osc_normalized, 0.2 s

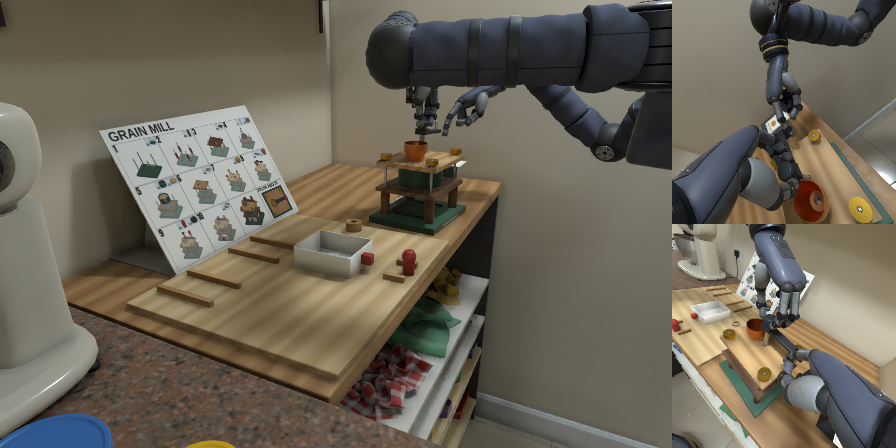R 529 -68 1095, -22 26 -94, 77 64 0, 0, tips 32 78 95, 28 109 121, 5 40 64, -10 37 59, -22 37 54. L 568 67 1137, 0 1 -100, -28 96 1, 25, tips 17 -27 124, 24 -67 125, 6 -69 125, -10 -42 56, -22 -42 51. Camera -155 956 1308, 71 -61 -35, -65 -76 -1

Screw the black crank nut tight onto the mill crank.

[0.000, 0.000, 0.000, 0.000, 0.000, 0.000, 1.00, 0.000, 0.000, 0.000, 0.000, 0.000, 0.000, 0.000, 0.000, 0.000, 0.000, 0.000, 0.000, 0.000, 0.000, 0.000, -0.002, -0.003, 0.004, 0.001, -0.006, 0.520, 0.50, 0.000, 0.000, 0.000, 0.000, 0.000, 0.000, 0.000, 0.000, 0.000, 0.000, 0.000, 0.000, 0.000, 0.000, 0.000]
